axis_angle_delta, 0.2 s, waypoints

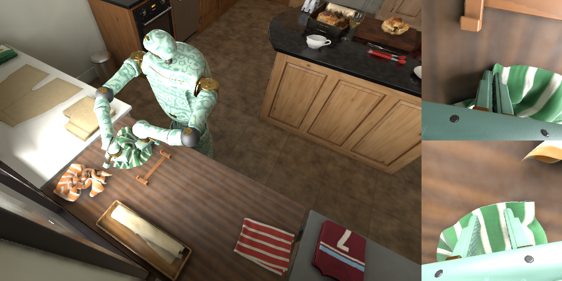R 606 -15 826, 0 0 -100, 44 -90 0, 36. L 454 44 814, 1 0 -100, 100 -10 1, 3. Base. Camera 893 701 1920, -51 -28 -81, -51 86 2

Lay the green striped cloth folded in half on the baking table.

right position: 0.0 0.0 -0.4; rotation: 0.27 -0.73 -0.63 0.2
left position: -0.1 0.0 0.0; rotation: -0.47 0.33 -0.82 0.2; gripper: 0.1
base: 0.0 0.0 0.0
